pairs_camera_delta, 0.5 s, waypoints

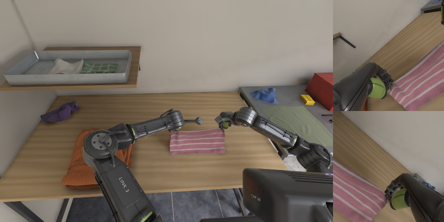R 287 89 920, -2 71 71, -10 -70 70, 0, tips 15 46 121, 19 58 125, 4 54 124, -13 52 122, -27 53 109. L 44 100 901, -1 71 71, 2 71 -71, 0, tips 15 -45 122, 22 -57 125, 5 -55 125, -13 -51 121, -27 -53 110. Base. Camera 777, 1 -76 -65

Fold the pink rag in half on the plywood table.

R: position x=-1 y=-54 z=-4 rotation rx=+2.3 ry=-2.1 rz=-1.2 thumb thumb_x=+4 thumb_y=+21 thumb_z=-11 index index_x=+1 index_y=-17 index_z=-7 middle middle_x=+1 middle_y=-5 middle_z=-2 ring ring_x=+0 ring_y=+1 ring_z=+0 little little_x=+0 little_y=+1 little_z=+0 | L: position x=-3 y=-55 z=-2 rotation rx=+2.7 ry=+1.8 rz=+1.4 thumb thumb_x=+4 thumb_y=-23 thumb_z=-12 index index_x=-2 index_y=+17 index_z=-7 middle middle_x=+0 middle_y=+7 middle_z=-3 ring ring_x=+0 ring_y=+0 ring_z=+0 little little_x=+0 little_y=-1 little_z=+0 | base forward=+0 left=+0 turn_left=+0.0
